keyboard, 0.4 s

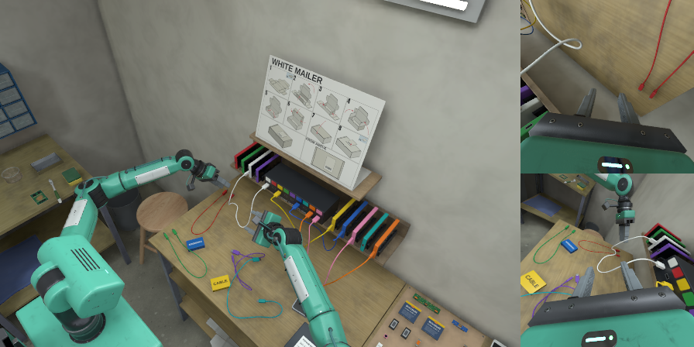R -38 1000 806, -55 45 71, 40 -60 69, 51. L -164 1100 1084, 69 72 3, -63 58 52, 42. Base. Camera 1256, -1 69 72, 100 1 0

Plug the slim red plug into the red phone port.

R> a6 f11 s16 k13 q4 j9 L> d1 f41 w24 i10 q1 j12
